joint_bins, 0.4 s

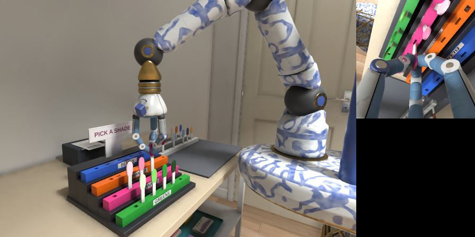R joints -52 29 -11 99 9 55 40, 392 327 138, -4 1 -100, 100 -5 -4, 0, tips 0 -9 146, 6 4 144, -5 4 144. Torso joints 516. Base. Camera 28 758 325, 53 -83 -18, -84 -55 3

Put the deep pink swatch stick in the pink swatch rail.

127 131 129 128 129 125 129 15 128 128 128 129 128 128 127 128 128 128 128 128 128
